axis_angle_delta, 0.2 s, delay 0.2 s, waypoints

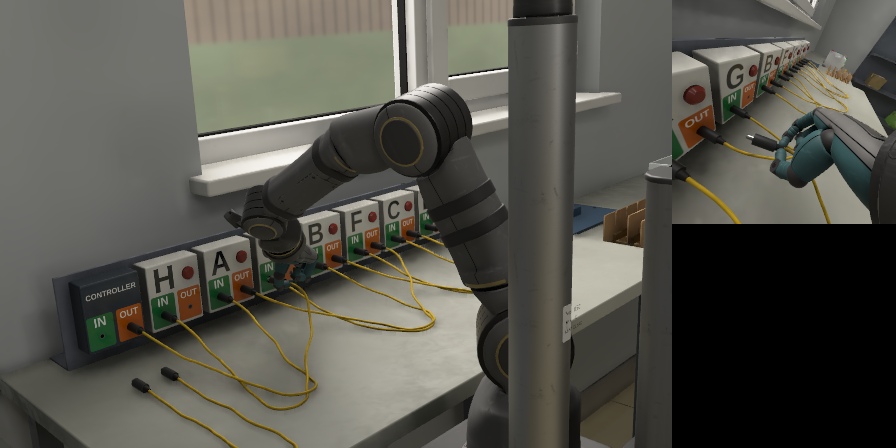R 532 -41 74, 43 1 -90, 0 -100 -1, 0, tips 14 30 90, 17 44 91, 6 36 54. Base. Camera -392 691 487, 71 -65 -25, -68 -73 -6

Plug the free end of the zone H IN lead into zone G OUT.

position: 3.9 -8.8 -2.5; rotation: -0.01 0.13 -0.99 6.8; thumb: 0.1 1.1 -0.5; index: 0.1 -0.9 -0.6; middle: 0.0 0.1 -0.1
